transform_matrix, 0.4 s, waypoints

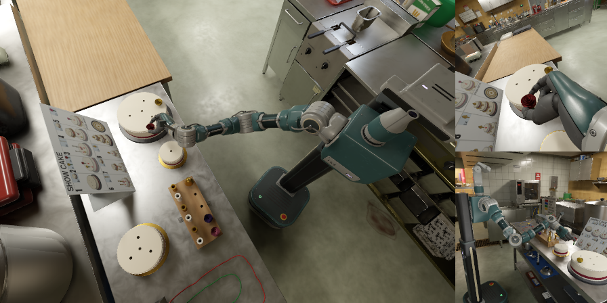R 439 -699 991, 56 -58 -59, -72 -70 0, 16, tips 16 25 124, 15 69 125, 7 43 67, -10 41 59, -21 41 53. Base. Camera 619 -181 1822, -35 -21 -91, -65 75 8
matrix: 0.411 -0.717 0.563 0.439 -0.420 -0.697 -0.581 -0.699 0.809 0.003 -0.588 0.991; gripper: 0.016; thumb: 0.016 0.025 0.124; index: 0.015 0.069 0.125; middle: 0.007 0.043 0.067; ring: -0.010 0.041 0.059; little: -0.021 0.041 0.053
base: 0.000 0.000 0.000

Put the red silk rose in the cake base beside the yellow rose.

matrix: 0.330 -0.829 0.452 0.389 -0.484 -0.559 -0.673 -0.849 0.810 0.003 -0.586 0.986; gripper: 0.001; thumb: 0.016 0.029 0.123; index: 0.016 0.066 0.125; ring: -0.010 0.041 0.060
